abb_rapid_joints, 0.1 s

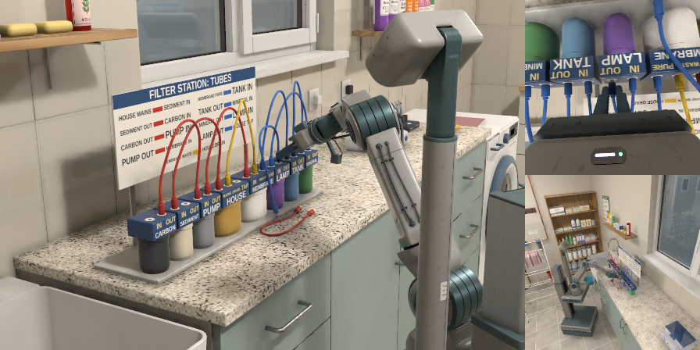R joints -14 30 -39 80 78 55 -85, 755 -14 1063, 72 44 -54, -53 85 -1, 12. Torso joints 370. Base. Camera -928 884 1523, 86 -43 -26, -45 -89 -2
MoveAbsJ [-13.6,30.2,-38.6,80.2,78.4,55.1,-84.8], vmax, fine, tool0;
g_MoveTo 12.4;
Set_torso [369.7];
Set_base [0.0,0.0,0.0];

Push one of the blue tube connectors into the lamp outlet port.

MoveAbsJ [-13.4,30.8,-38.0,81.0,79.1,54.7,-85.7], vmax, fine, tool0;
g_MoveTo 0.0;
